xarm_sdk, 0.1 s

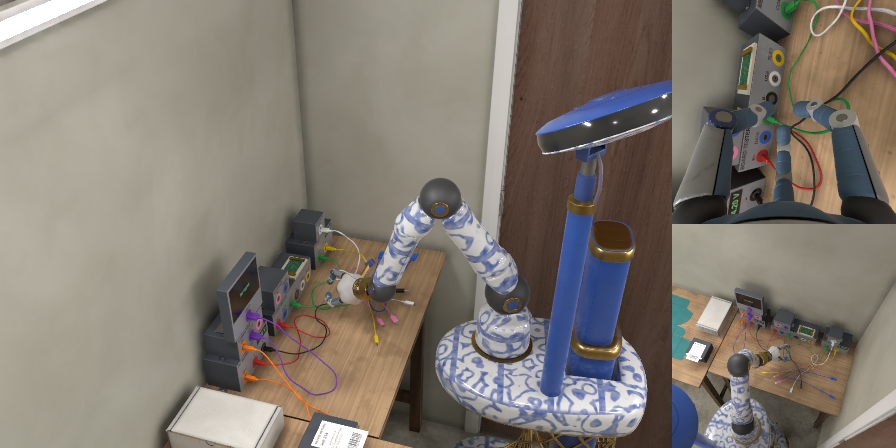R 544 -113 932, 66 -55 -51, -39 33 -86, 26, tips 0 -21 147, 18 10 146, -19 10 147. Base. Camera 140 1453 2189, 20 -82 -54, -98 -21 -4
arm.set_servo_cartesian([544.2, -112.6, 932.0, -120.7, 0.2, -130.1])
arm.set_gripper_position(158)
arm.move_thumb(0.0, -21.3, 146.7)
arm.move_index(18.4, 10.3, 146.2)
arm.move_middle(-18.8, 10.2, 146.7)
base.move(0.0, 0.0, 0.0)

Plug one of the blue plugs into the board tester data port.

arm.set_servo_cartesian([522.9, -175.2, 929.3, -123.2, 0.0, -142.1])
arm.move_thumb(0.0, -20.7, 146.9)
arm.move_index(18.5, 10.3, 146.2)
arm.move_middle(-18.6, 10.5, 145.9)
base.move(0.2, 0.0, 0.0)
